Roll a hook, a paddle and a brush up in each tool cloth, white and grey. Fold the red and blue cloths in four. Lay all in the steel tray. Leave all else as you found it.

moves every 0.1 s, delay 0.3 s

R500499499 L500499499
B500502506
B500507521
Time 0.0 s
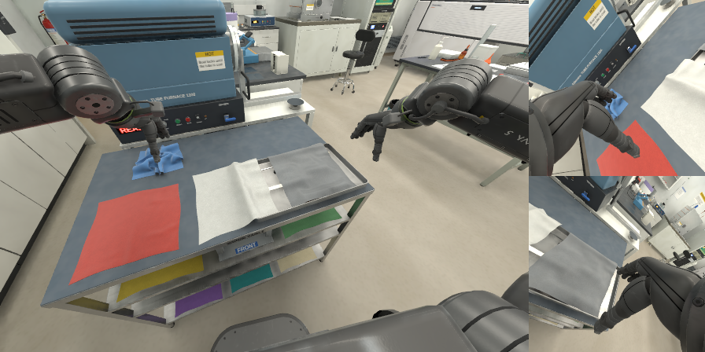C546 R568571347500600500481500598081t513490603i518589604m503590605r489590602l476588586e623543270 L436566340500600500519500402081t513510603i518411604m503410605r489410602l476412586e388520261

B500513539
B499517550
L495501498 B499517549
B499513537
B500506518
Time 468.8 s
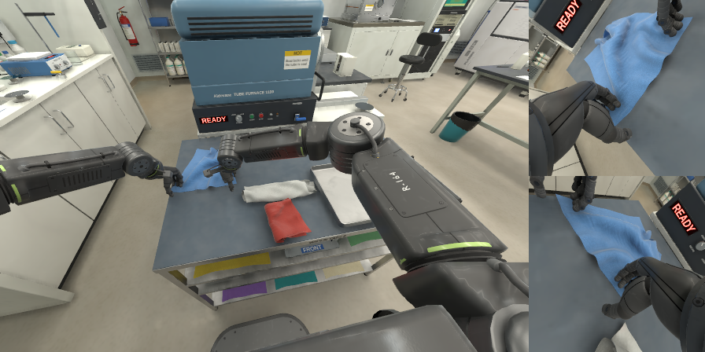C546 R469621355509598483452519586043t513513604i516573605m503565605r490566602l477568592e545551321 L422621350498598480489480403042t513487605i517434605m503431605r489433602l477432591e390545274

R506503469i502487500e506495500 L505503467m500506500
R507504468i501485500 L506503467m500506500
R507504468i501485499 L506503468m501506500e489506483
R507503468i500486499 L506502468
R507503469 L506502467i501503501
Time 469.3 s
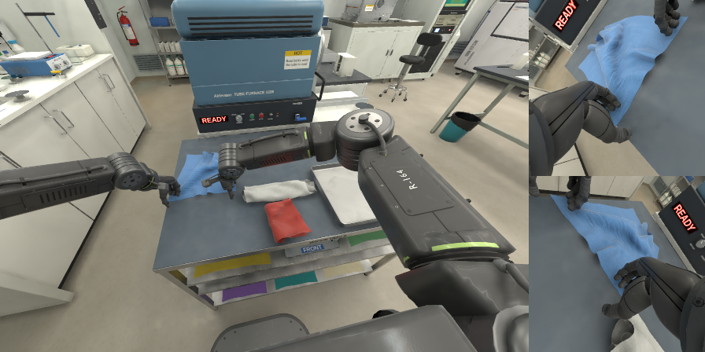C546 R470621346509598483452519586043t513513604i518572606m503566605r490566602l477568592e548549321 L423621339498598481489480403041t513487605i517434605m503433605r489433602l477432591e384544266

R507502469m501499500 L506503467m500498500
R506502471i499505500m501497500 L505503469i501509500
R505502478i499507500m501495500 L504504477i501513500m499497500
Ri499507500 Li501514500
Rm501495500 Li501514499m500499500
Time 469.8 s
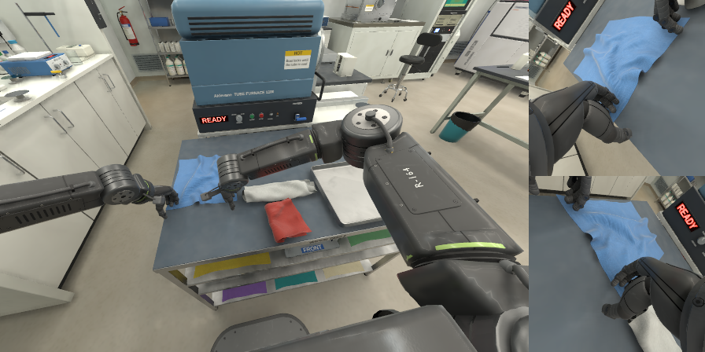C546 R472621335510598483452519586038t513513604i518558605m503569605r490566602l477568592e551547321 L425621328498598481489481402044t513487605i517425605m504437605r489433602l477432591e380545259

Rm501495500 Li501513499
Li501512499
Ri501501501
Rm500497501 Li500498500
Li499493501m500501501
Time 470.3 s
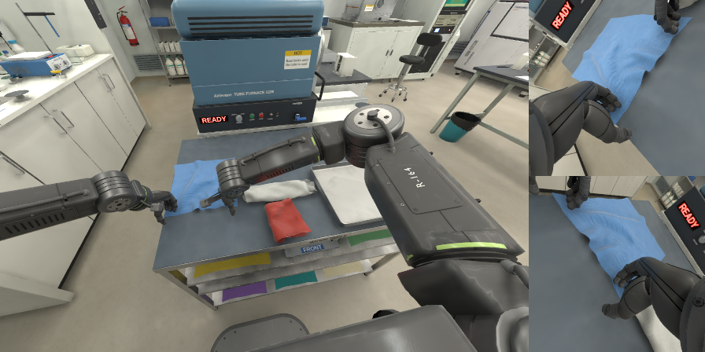C546 R473621331510598482452520585040t513513604i517565605m504566605r490566602l477568592e551547321 L425621324498598480489480403039t513487605i518438605m503434605r489433602l477432591e378546256

R501502499m500501500 L502502498i499493501
R502502500 L502502499i499495500m500502501 B499501500
R503502502m499502499 L503502500 B498502500
R504502503 L504502502i500496500m501502501 B497503500
R505502504 L505502503i500496500m501503501 B496504500
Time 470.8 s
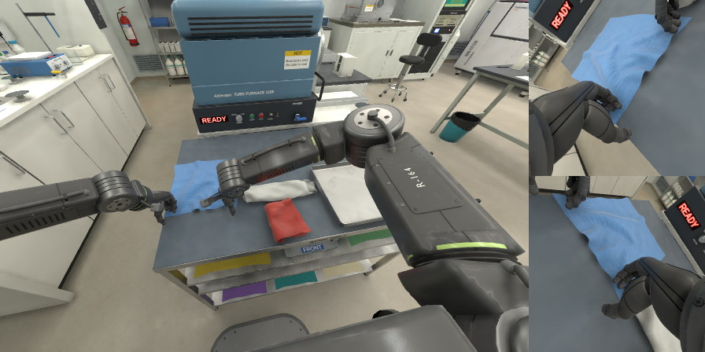C546 R473621331510598482452520585038t513513604i517565605m504563605r490566602l477568592e551547321 L425621324498598480489480403039t513487605i518438605m503433605r489433602l477432591e378546256

R506502506i501501500 L506503505 B495506500
R507502507 L507503507 B494507500
R508502508 L508503508m501504501 B493507500
R509502510e505499500 L509503509 B492508501
R510502511 L510503510i500500501 B491509501
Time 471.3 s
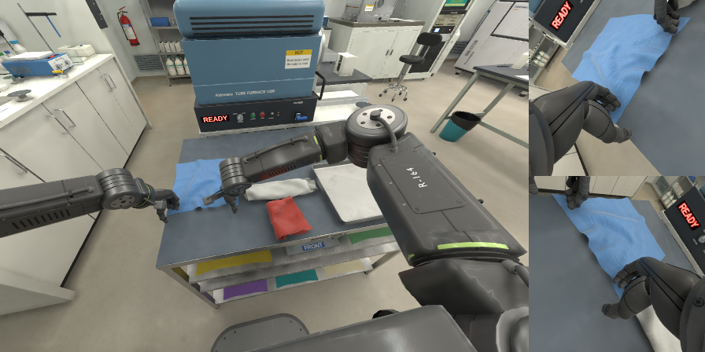C546 R474621334510598482452520586039t513513604i517565605m503565605r490566602l477568592e553547321 L427621326498598480489480403042t513487605i517433605m503433605r489433602l477432591e379546258

R511502512 L511503511i500501500m501505500 B491510500
R511502513 L511504513499500500500i500502500m500506500 B490510500
R512502515i502501500 L512504514 B490511500
R513502515i502501501 L513503515m500506500 B489512501
R513502516 L513503515 B489512500
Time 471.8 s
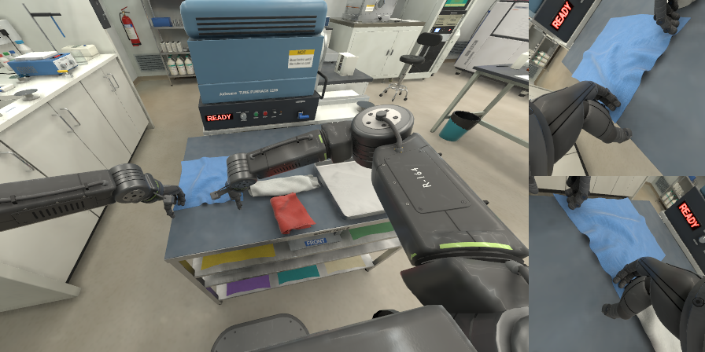C546 R478622338510598482452520586040t513513604i517566605m503565605r490566602l477568592e556547322 L430622331498598480489480403042t513487605i517433605m504433606r489433602l477432591e382546263

R513502517 L513503516 B488512500
R514502517 L513503517m500505499 B488513500
R515502517i502501500 L514503518 B488513501
R514502518 L514503518m499503499 B488513501
R514503518 L514503519m499498500 B488513500
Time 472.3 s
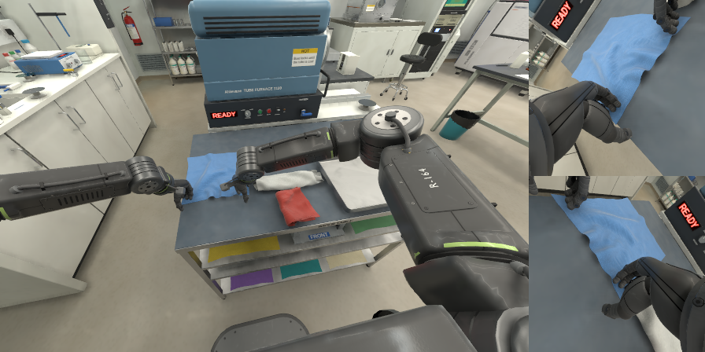C546 R482622345510598482452520586039t513513604i517565606m503565605r490566602l477568592e560548321 L435622338498598480489480403040t513487605i517434605m504435606r489433602l477432591e387546271

R514502518 L514503519m500496500 B488513500
R514502518 L514503518i500501500e519500519 B488513500
R514502518e505500499 L514503518 B488512500
R514502518i501502500 L513502518 B488512500
R514502517 L513502517i500501501m500499501 B489512500
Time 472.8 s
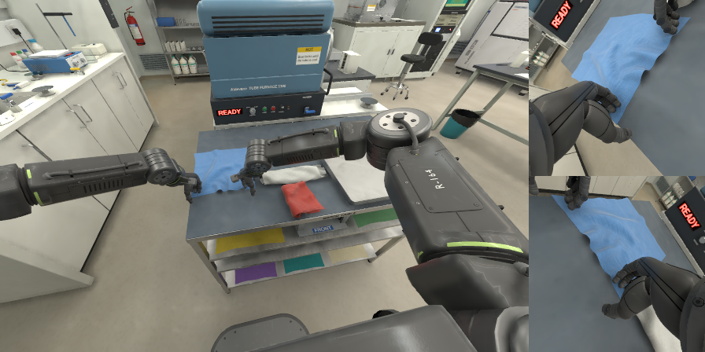C546 R488622353510598482452520586039t513513604i518565605m503565605r490566602l477568592e564548321 L440622346498598480489480403040t513487605i518434605m503436605r489433602l477432591e393547278

R514502516 L513502517 B489511500
R513502516 L512503516500501500500 B490510500
R512502515 L512503515m499498500 B490510501
R512502514i500502501 L512503513 B491510500
R510502513 L510503512 B492509500
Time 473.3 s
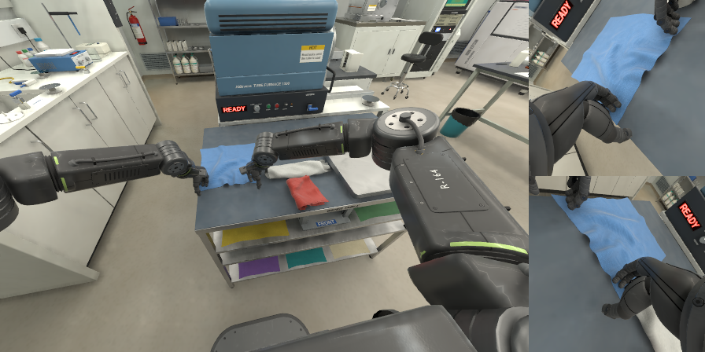C546 R493622360510598482452520585039t513513604i518565605m503565605r490566602l477568592e566548321 L446621353498598480489480403040t513487605i518435606m504435605r489433602l477432591e399546284

R510502511i500503501 L509503511i500499500 B493507500
R509502511i500503500 L509503510 B494506500
R509502509 L508503509 B494506500
R508502508i499504500 L507502507i500498500m501498501 B495505500
R507502506 L505502506 B496504500
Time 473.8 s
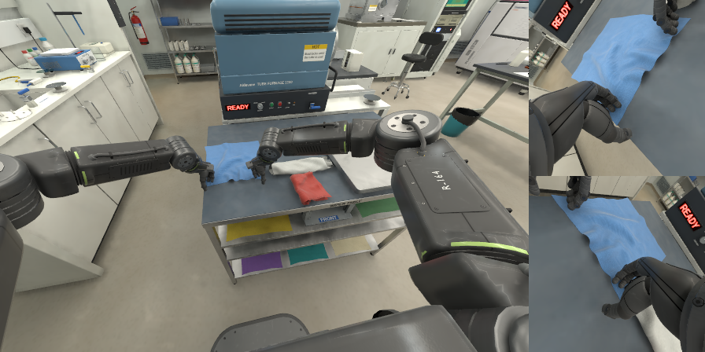C546 R497621365510598482452520585039t513513604i518564606m503565605r490566602l477568592e568549320 L449621358498598480488480403039t513487605i518436605m503435605r489433602l477432591e404548288

R506502505i498505500 L505502504i500497500
R505502504 L504502503 B499502500
L503502502
Ri499505501m500501501 Li501496501
R502502501500501499500 Li501495501m501496501
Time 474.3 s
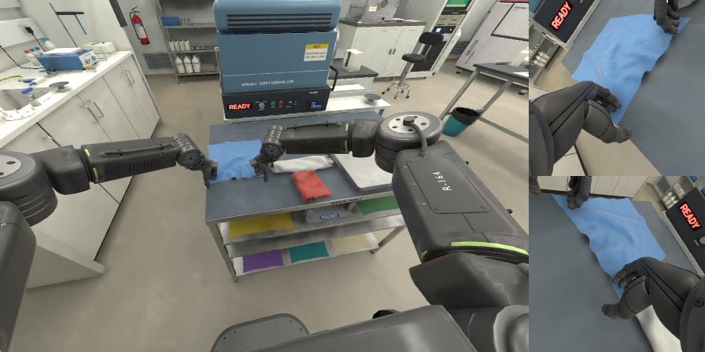C546 R499622368510598482452520585039t513513604i518565605m503565605r490566602l477568592e568550320 L451622361498598480488480403039t513487605i517436605m503435605r489433602l477432591e407549290

Rm501501501 Li501494501
R502502501 Lm500495501
Ri499506500 Li501493500
Rm500502500
Ri499507500 Li501492500m500495501
hold
Rm500502500
Lm500495501
Li500493501
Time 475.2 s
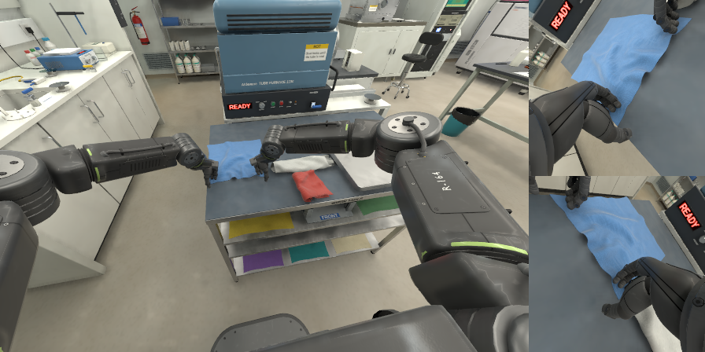C546 R499621368510598482452520585039t513513604i517565605m504566605r490566602l477568592e568550320 L452622361498598480488480403040t513487605i518435605m503435605r489433602l477432591e407549290

Lm500494501
Rm499502501
R500499500500500500500 L501499500
R499495501m499501501 L501495501
R497492502 L502492502499500501500m500496501
R495492505 L502493504i501495500m500498501
R494495507i501498500m500499499 L503495505i500501500m500502500
R494498510i501495500m501499499 L503498505i500505499m500504499
R495501511 L504501506i500506499m500504499
R496504509500500500500i500497500 L502504505
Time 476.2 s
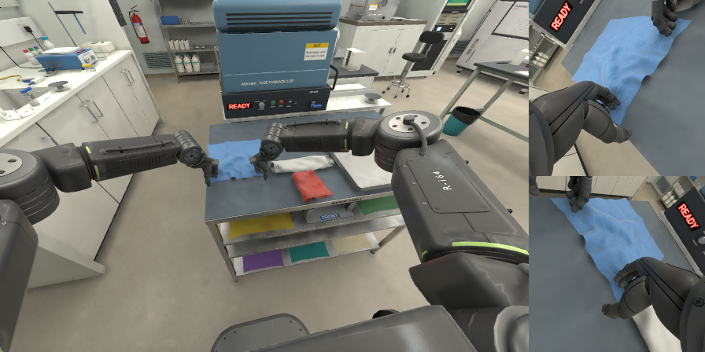C546 R498620368510598482452521585043t513513604i517571605m503567606r490566602l477568592e567549319 L452620361497598479488479403046t513487605i518428606m503430606r489433602l477432591e408548289

R498506504 L502505502
R499507501 L501506500
R501506498 L501506497
R503504491 L500505491
R506504484 L500504483
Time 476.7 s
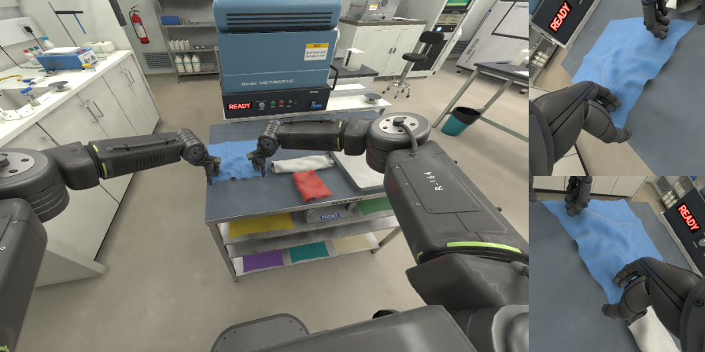C546 R497621372510598482452521585040t513513604i518566605m504566605r490566602l477568592e564551320 L453621364497598479488479403041t513487605i518434605m503434605r489433602l477432591e410549291

R508504478 L500504477
R510504475 L500504473m500502500
R510504473i501491500e515495497 L500504471i500508501e487496491
R511504472i501488500 L500504470i500511501e488493491
R510504470i501486499 L502505468498500500500i500514500
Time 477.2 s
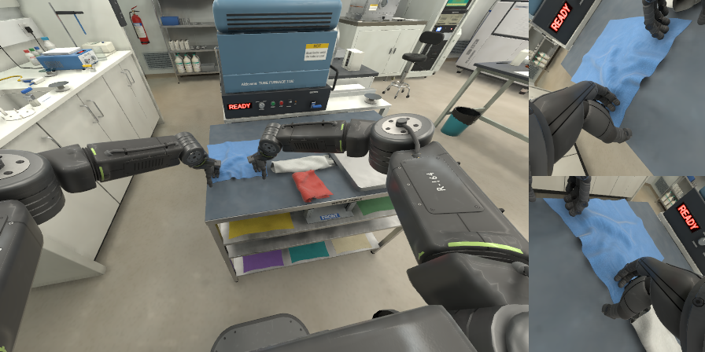C546 R497621370509598483452519586044t513513604i517573605m504566605r490566602l477568592e566551320 L453621361497598481488480403044t513487605i518428605m503434605r489433602l477432591e408549290

R509504468i501484499 L503505466i500518500
R508504466i501485499 L505505464i500519499
R508503466i500488499e512495496 L505505463i500520499
R508503465i500499500 L506504463i501517498
R508503465i500506501m500495501 L506503464i501513498
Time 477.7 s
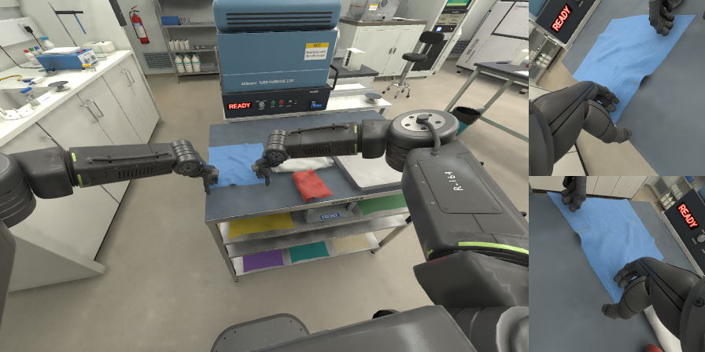C546 R501621360509598483452519586041t513513604i518568605m504566605r490566602l477568592e573548318 L454621352498598482489482402045t513487605i517425605m503435605r489433602l477432591e403545286

R508503464i500507501 L506503464i500499500
R508503464i500505501m500493501 L506503465i500491501
R508504464 L506504465i500490502m501505501
R508504464m501491500 L506504464i500493501
R508504464m501491500 L507504464m501507500
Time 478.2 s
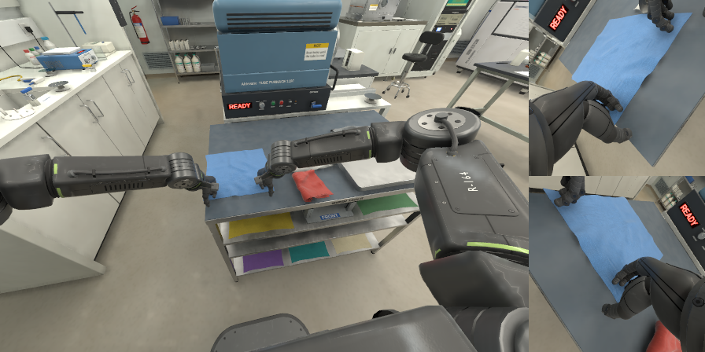C546 R503621349509598484452519586041t513513604i518563605m503570605r490566602l477568592e579546316 L456621339497598481489481402037t513487605i518445604m503431605r489433602l477432591e398544282

R507504466m502490500 L506504465m501508500e495500495
R505504474i500496500m501496500 L505504474m501509500
Ri501491500m500503500 Li501506500m501503500
Ri501488500m499505500 Li502511500m500498500
Ri501486499 Li502514500
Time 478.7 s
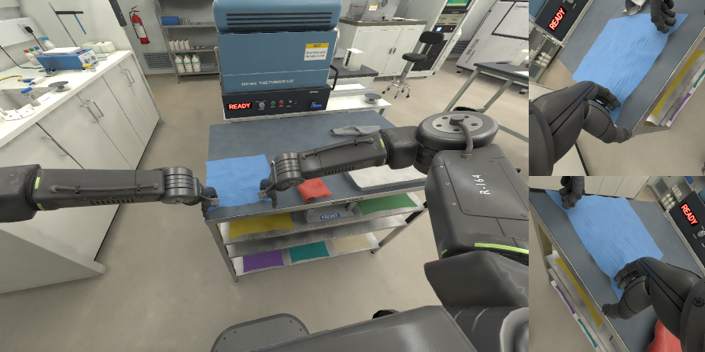C546 R506621337509598484452519586042t513513604i517573605m504562605r490566602l477568592e583547314 L458621328497598482489482402043t513487605i516429605m503434605r489433602l477432591e394545279

Ri501484499 Li502516500
R502504495i501484499 Li502517499m500499500
Ri501486499 Li502518499
Ri501490499 Li501517498
Ri500501500
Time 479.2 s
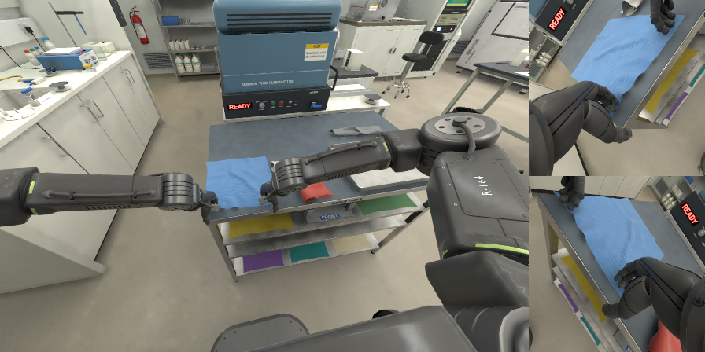C546 R506622334509598483452519586042t513513604i517570605m503565605r490566602l477568592e584547314 L459621325498598482489482402044t513487605i516425605m504435605r489433602l477432591e394544278

Ri500507501 Li500500501
R501499500i499508501 L500499499i500492502
R500492503m501498501 L500492502i499491501
R500490506 L499490506i499494500
R500492510 L499492511i500496500
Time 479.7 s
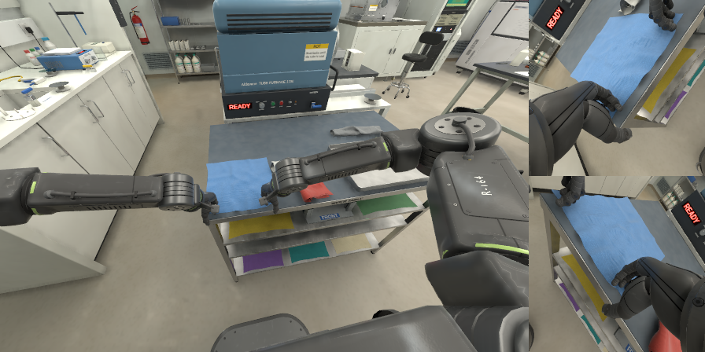C546 R506622333510598483452520586038t513513604i518560605m503567605r490566602l477568592e584547314 L459622324497598481488480403036t513487605i518444604m503434605r489433602l477432591e394544279

R500496512 L499496513
R500501513m500501499e495498502 L499500515
R500503512 L499503512
R500505507 L499505508
R500506503 L500506503
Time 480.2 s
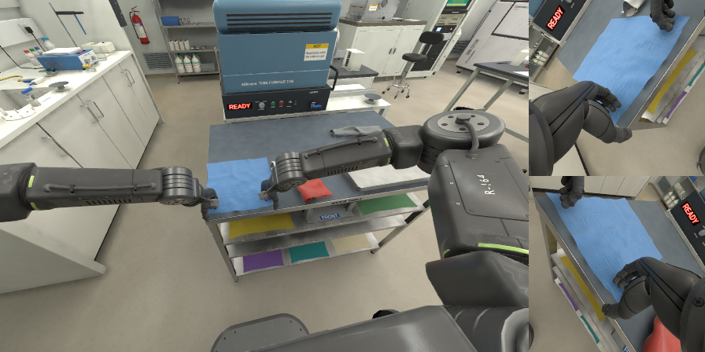C546 R506620335510598482452521585039t513513604i517565605m504565606r490566602l477568592e584546314 L458620326497598480488479403040t513487605i518435605m504434605r489433602l477432591e395543279

R500507500 L500507501
R500505495 L501505496
R502503490 L502504489
R503502484 L502503483
R504502480i501499500 L503503479i500502500
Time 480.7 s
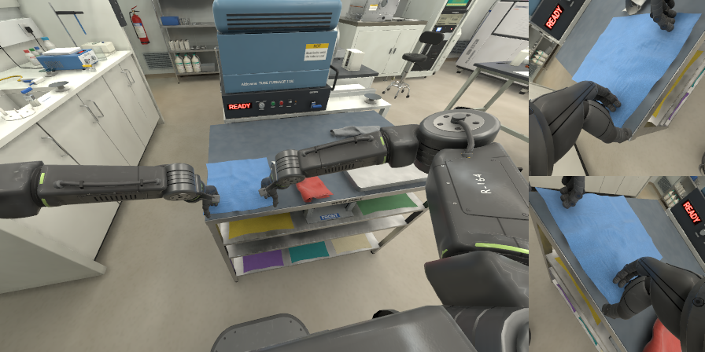C546 R506621339510598482452521585040t513513604i517565605m504566605r490566602l477568592e583546314 L458621330497598479488479403040t513487605i518434605m504435605r489433602l477432591e396544280

R504502478 L504503476e497500497
R504503476i502494500 L504503475i501509500
R504503476i502492500 L504503475i501511500
R505502476i501491500 L503503475i501513500
R504502480i501490500 L503503479i501513500
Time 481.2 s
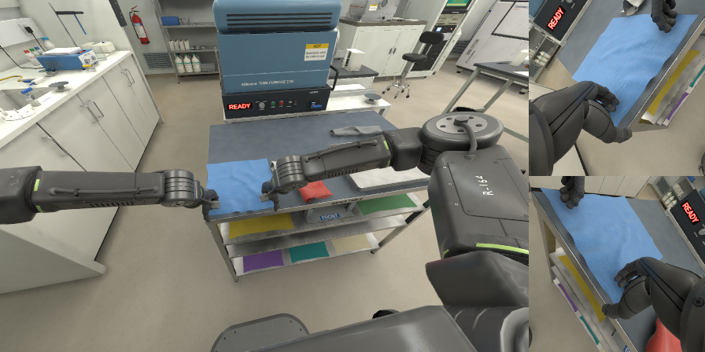C546 R507622336509598483453520586043t513513604i517571605m504566605r490566602l477568592e585547313 L459621327498598481489481403044t513487605i517427605m504435605r489433602l477432591e394545279

Ri501489500 Li501512500
R502502492 Li501510499
Li500508499
Ri500495500
Ri499495500 Li500507499
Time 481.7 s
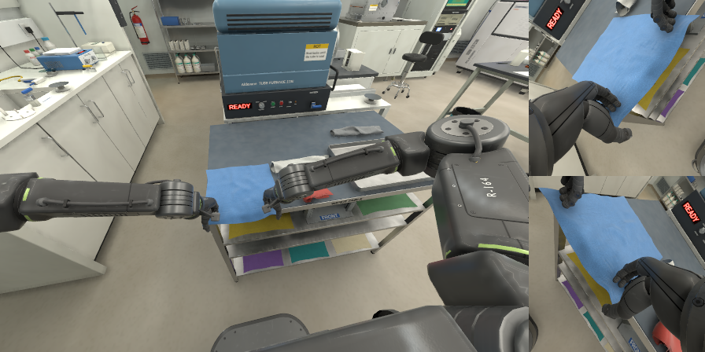C546 R508622328509598483452520586040t513513604i518565605m504566605r490566602l477568592e587548313 L460622319498598481489481403040t513487605i518435606m504435605r489433602l477432591e393545277

hold
Lm499499500
Li500496500
Li500493501m500501501
hold
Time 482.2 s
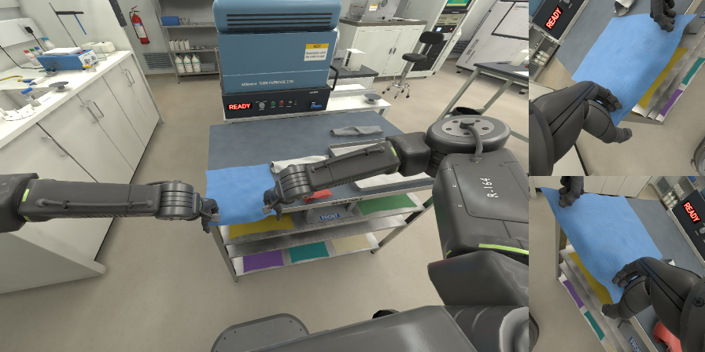C546 R508622327509598483452520586040t513513604i518565606m504566605r490566602l477568592e587548312 L460622318498598480489480403038t513487605i518441605m504434605r489434602l477432591e393545277

Ri499495499
Lm500502501
Li500498500
hold
R501501498500500500500i500496499 L500501498500500500500i499498500
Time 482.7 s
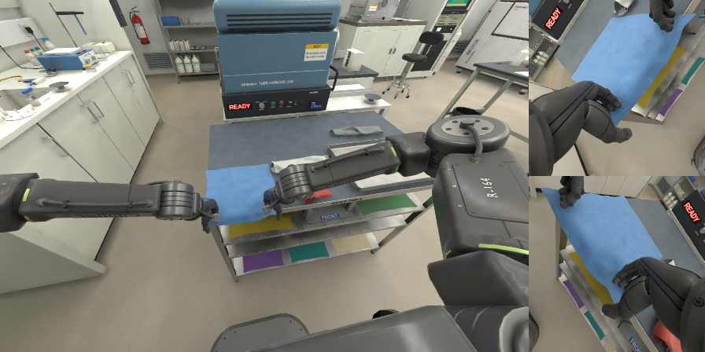C546 R508622327509598482452520586040t513513604i518565606m504566605r490566602l477568592e587548313 L460622318497598480488480403040t513487605i518436605m503433605r489434602l477432591e393545278

R502498498502500501500 L500499498502500500500i499498500
R502497498505500502500t500499500i500497499r500501500l500501500 L500498498505500499500t500501500i499496500m500501500r500499500l500499500
R503498497509499505500i500502500 L500499496510501499500
R503500496513498507500t500498500i500505501m499501501r500502500l500502500e513509493 L499501495515502498500t500502500i501498500m500499500
R503502495515497509500i500505501e516514491 L499502494518503498500i501500500m500498500r500499500
R503503495517496510500t500498500i500504500m500502500r500502500e518517490 L499503494519503497500m500498500r500499500l499499500
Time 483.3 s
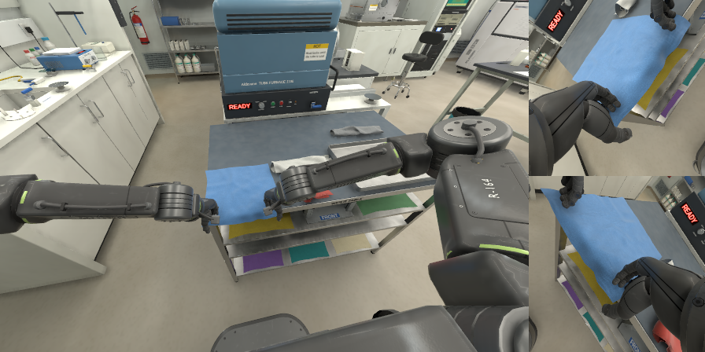C546 R509621327508599485452517586038t513513604i517562604m504566605r490566602l477568592e588548312 L460622318498599483488483402041t513487605i517433605m503434606r489433602l477431591e393545277

R503504496517496511500i500502500e517520488 L499504495519503497500m500498500e487519487
R503505496517497511500i500502500l500501500 L499505495520503496500t500501500i500499500r500499500l500499500
R502505496517497511500t500499500 L499505496520504496500l500499500
R502506496517497511500t500499500m500501500r500501500 L499505496520504496500t500501500m500499500r500499500l500499500
R502506497517497511500 L499506496520504496500t500501500
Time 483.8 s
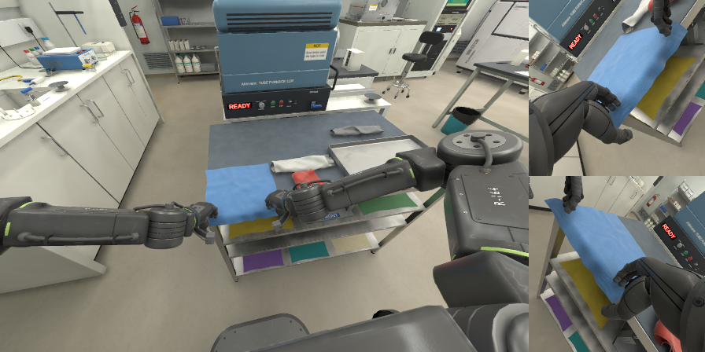C546 R509622327497600505448494585045t512511604i518568605m504568605r489569602l477570592e594552309 L460622317501600506485506401044t513489605i518432605m503432605r489432602l477430592e388550273

R502506497518497512500t500499500i500501500l500501500 L499506497521503496500t500501500i500499500m500499500r500499500l500499500
R503506498518497512500 L499506497521503496500e493527483
R502506498518497512500 L499506497521503495500e495525484
R502506499518497512500 L499506498521503495500
R501506499518497513500 L500506498521502495500
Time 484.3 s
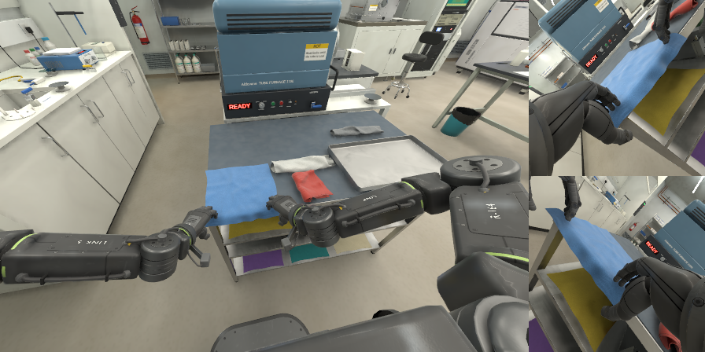C546 R510624327482595527448468579047t512510604i518569605m504569605r489569602l476572592e600562303 L459624317506595532481532407047t512490605i518431605m503431605r489431602l477429591e384560266

R501506499518498513500e503522489 L500506499522502495500
R500505499516498511500 L500505499519502496500
R500503498 L500504499513501497500e500518490
hold
hold
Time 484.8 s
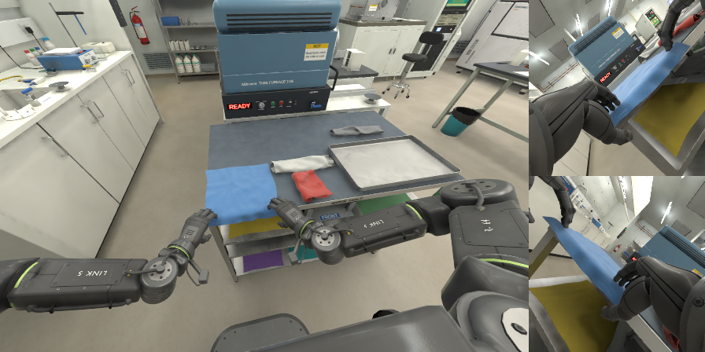C546 R510626327467582547453443567047t512509604i518570605m504569605r489569602l476572592e604571298 L459626318513582556481557420047t512490605i518430605m503431605r489431602l477428591e382570261

R500500499501500501500
hold
L500499499
hold
R499500501t500498500i500501500m500502500r500502500l501501500 L500499501t500502500i500499500m500498500r500498500l500499500
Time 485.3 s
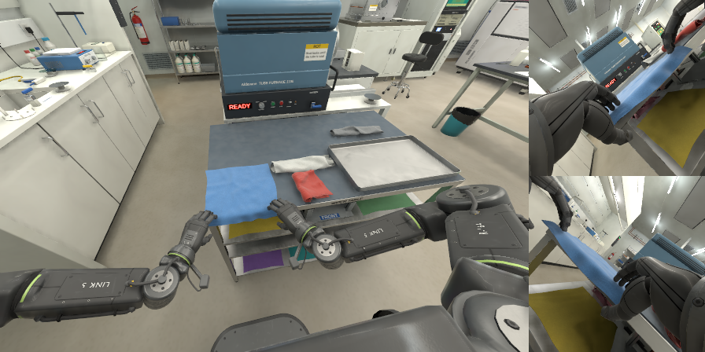C546 R510627327462577552455436562047t512509604i518570605m504569605r489569602l476572592e604574297 L459627318515577562482564425047t512490605i518430605m503431605r489431602l477428591e382575258

R497500505 L501499504
R496500508t500497500i500502500m500503500r500503500l500502500 L502498508t500503500i500498500m500497500r500497500l500498500
R495500510i500502500 L502498511
R495500510m500501500l500501500 L502498511
R495500509 L501499510
R495500508 L501499509m500501500
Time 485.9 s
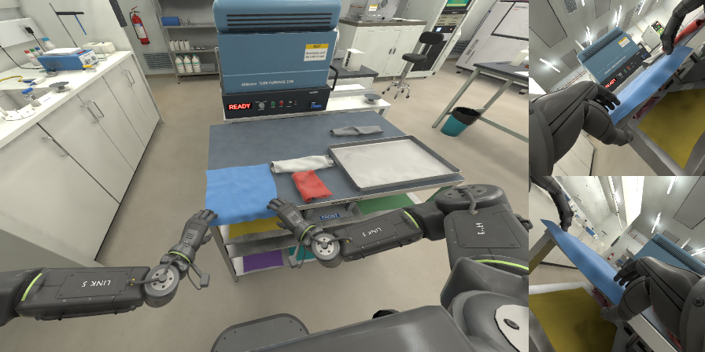C546 R509627328462577552455436562051t512508604i518571605m504571605r489572602l477573592e603574297 L460627319515577562482564425051t512492605i518429605m503429605r489428602l477427591e383575259

R496500508l500499500 L500499509
R496500508 L500500509
R496500508 L500500509
R497499506t500502500i500499500r500497500l500498500 L500499507t500499500r500503500l500503500
R499498503t501508500i500496500m500498500 L500498503t501494500i500503500m500502500
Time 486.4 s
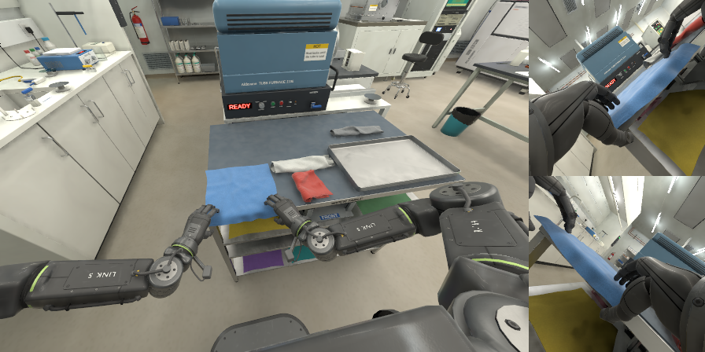C546 R507627332462577552455436562053t512506604i518572605m504572605r489573602l477574592e602574299 L460627323515577562482564425053t512494605i518428605m503428605r489427602l477426591e384574260

R500497500t500505500i500495500m500496500r500496500l500497500 L499497499t500499500i500502500r500501500
R501496498t500504500i500497500m500498500r500495500l500495500 Lt500499500i500501500m500501500r500503500l500502500
R502496497t500507500i500496500m500497500r500494500l500494500 L499497497t500494500i500503500m500503500r500505500l500504500
R502496497t500509499i500496500m500497500r500495500 L500497497t500499500i500502500m500502500r500501500l500502500
R502496497i500496500m500497500r500496500l500497500 L500497496t500496500i500505500m500505500r500505500l500505500
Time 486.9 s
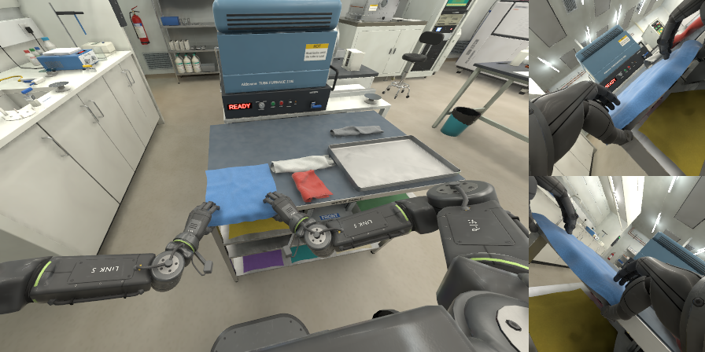C546 R506627334462577552455436562046t513511604i518569605m504570605r489570602l477571592e601574299 L460627325515577562482564425048t513491605i518430605m503430605r489430602l477429591e384574261

R502496497t500506499i500496500m500496500r500496500l500497500 L500497496t500496500i500505500m500505500
R501496497t500506500i500496500m500496500r500496500l500496500 L499497496i500505500m500505500r500505500l500505500
R501496497t500505500r500497500 Lt500496500i500504500m500505500r500503500
R501497498t500505499i500497499m500497499r500497500l500496500 L499498497t500496500i500505500m500505500r500504500l500503500e499496501
R501497498t500506499i500496500m500496500r500496500l500496500 L500498497t500498500i500501500m500501500r500504500l500503500
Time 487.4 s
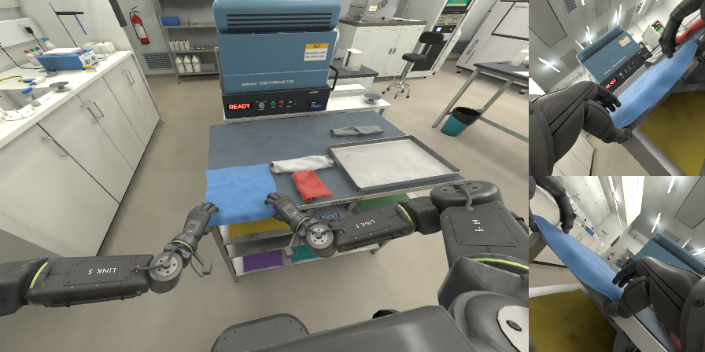C546 R507626334462577552455436562034t513518604i518563605m504566605r489562602l477564592e602574299 L460626324515577562482564425039t513487605i518435605m503435606r489436602l477435591e383574261

R502498498i500497500 L500498497t500494499i500503499m500502499r500506500l500506500
R502498497i500498500 L500498497t500498500i500502500m500502500r500502500l500502500
R502498497t500505499i500498499m500498499r500498500l500498500 L500498497t500495500i500504500m500505500r500503500l500503500
Ri500498499m500498499r500498500l500498500 L499498497i500504500
R501498497t499504499i500498500m500498500r500498500l500498500 L499498497t500495500i500505500m500505500r500504500l500504500
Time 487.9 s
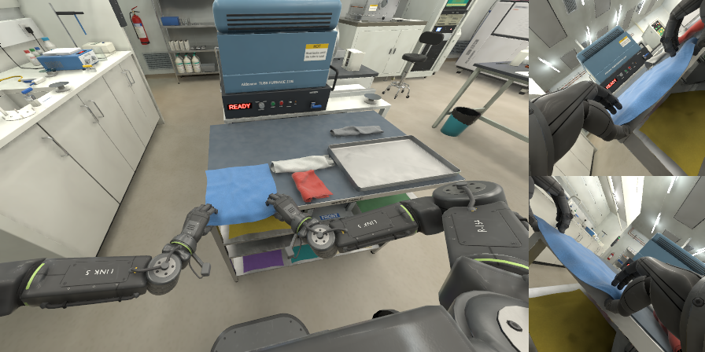C546 R507625333462577552455436562024t514522604i518558605m504560605r489556602l477558592e602573298 L459625323515577562482564425029t513481605i518440605m503440605r489442603l477440592e383573260

R501498497 L499498497i500501500m500501500r500505500l500505500
Rr500499500l500499500 Lt500492498i500504499m500503499r500505500l500505500
Rt500503500i500498500m500498500r500498500l500498500 L500499498t500499500i500501500m500501500r500502500l500502500
R501499499 Lt500494498i500504499m500503499r500503500l500503500
Rt500503500i500498500m500498500l500498500 Lt500502500i500498500m500499500r500499500l500499500
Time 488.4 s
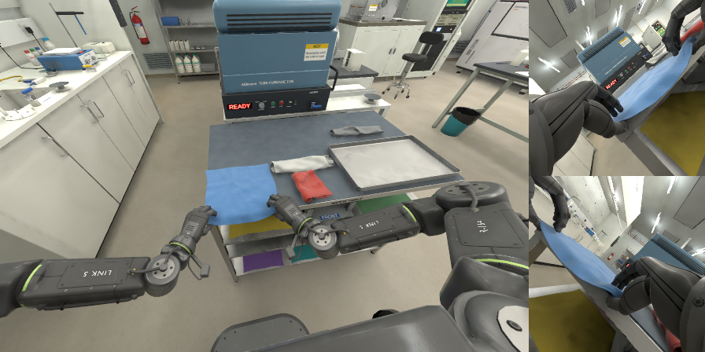C546 R508625332462577552455436562017t513527603i518555605m504558605r490554602l477556592e603573298 L459624323515577562482564425017t513475605i518446605m503446605r489447603l477445592e383572260

Rm500498500r500498500l500498500 Lt500502501i500499501m500500501r500497500l500497500
Ri500498500 Li500499501m500499501
Rt500503500m500498500r500498500l500498500
Ri500498500r500498500 Lt500501500
Rt500503499m500498500l500498500
Rt500504499i500498500r500498500
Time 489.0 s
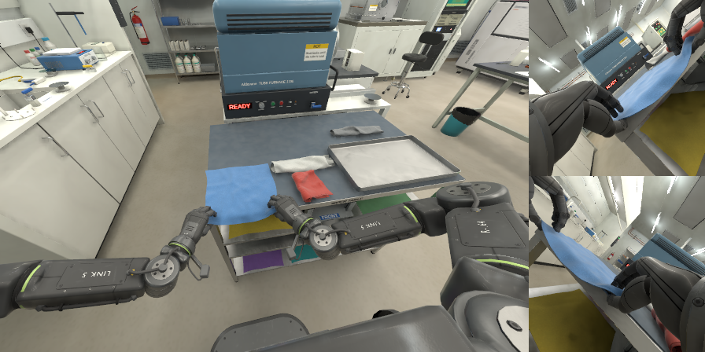C546 R508624332462577552455436562011t513529603i517552605m504554605r490551602l477552592e603573298 L459624322515577562482564425014t513473604i518447605m503447606r489447603l477446592e383572260

Rt500502500i500499500l500498500 Lm500501500r500501500
R500498500m500499500 L500498499t500499500
R500496500t500504499i500498500m500498500r500499500 L500496499i500501500l500501500
R500495500t500505499r500498500l500499500 L500494500
R500494499t500506498l500499500 L500493500t500498500i500502500m500502500r500502500l500502500
R500495499i500498499m500499499r500498500l500498500 L500494500t500497499m500502499r500506500l500506500
Rt499506498 L499496501t500499500i500502500m500502500r500503500l500502500
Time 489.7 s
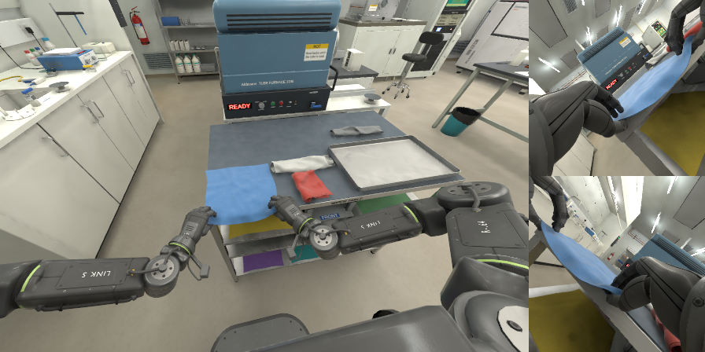C546 R508624332462577552455436562008t514530604i517549605m504551605r490548602l476549592e603573297 L459624322515577562482564425013t513474604i518448605m503448606r489448603l477445592e382572260

Rm500499500 Lt500498500m500501500r500504499l500505500
R500499499t500503499i500499500 L500499501t500494499i500503499m500502500r500503499
R500499499t500500501i500500501 L500499501t500497500i500503500m500503500r500501500l500501500
L500499501t500498499i500502499m500502499r500503500l500503500
Rr500499500 L500499501t500501501i500500501m500502500r500501500l500502500
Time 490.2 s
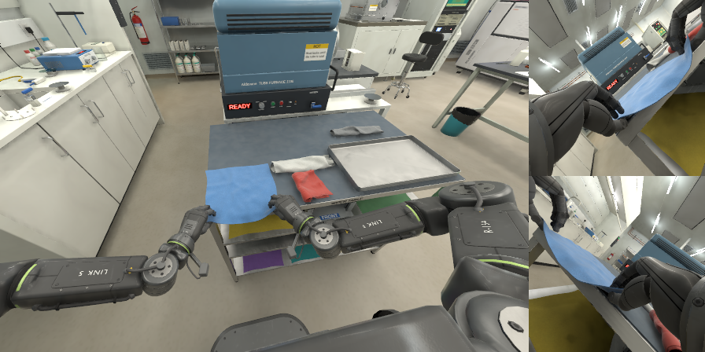C546 R508623332462577552455436562001t513534603i517547604m504550604r490545602l476547592e604572297 L459622323515577562482564425009t513471604i518450605m503450605r489452603l477450592e382571259

R500499499t500501499i500499499m500499500r500498500l501498500 L500499501t500498501i500504500m500505500r500505500l500505500
Ri500498499 Lr500505500l500505500
Rm500499500 Lt500496500i500506499m500505500r500505500l500505500
R500499500t500501500 Lt499494500i500505499m500505500r500504500
Li500506499m500505500l500502500
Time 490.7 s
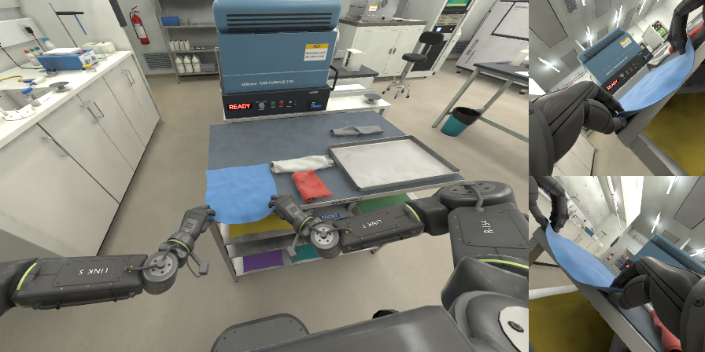C546 R508623332462577552455436562001t513534603i517547605m504549604r490545602l476547592e604572297 L459622323515577562482564425003t513468604i518452605m503453605r489455602l477454592e382571259

L500500500t500493499
Lt500495499i499504499m501502499
Lt500488497i499507498m501504498
Lt501483495i498509497m501506498
Lt501481493i498511496m501507497
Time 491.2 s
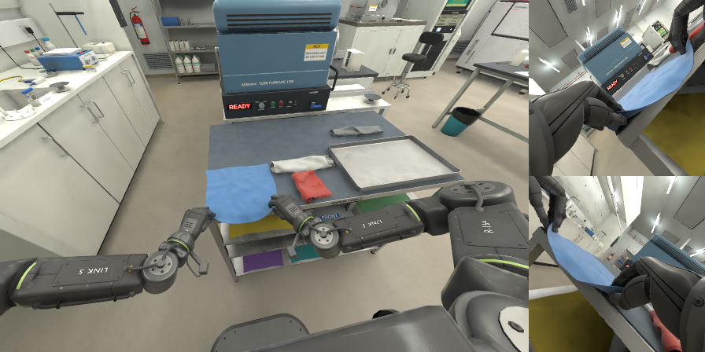C546 R508622332462577552455436562000t513534603i518546604m504548604r490543602l477545592e604572297 L459622324515577562482564425000t513466606i519455606m503459606r489462602l477460592e382571260

hold
hold
hold
R499493502497502498500e498492505 L499494503497499501500
R498487504494503496500e497486508 L499488504494497501500
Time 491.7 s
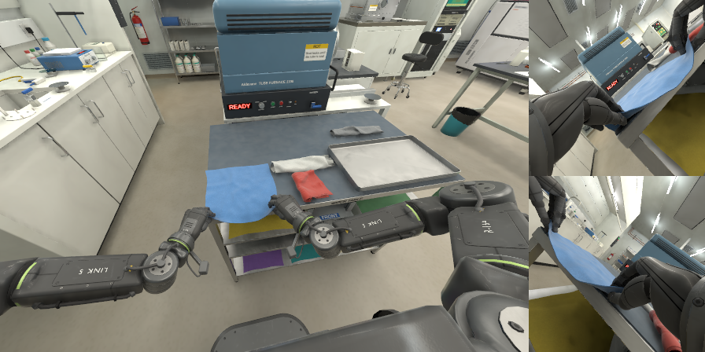C546 R508622332462577552455436562000t513534603i518547604m504548604r490543602l477545592e604572297 L459622324515577562482564425000t513466606i517455606m504460607r489462602l477460592e382571260

R498481506492504495500e495481510 L499482506492496502500
R498480507491505494500 L500480506490495502500t501483495i500510497m499505497
R498479507491505494500 L500479506490494502500t501486496i500508497
R498479506492505494500 L500480505490495502500t500488497i500507498m500504498
R498484504494504496500 L500485503492496502500
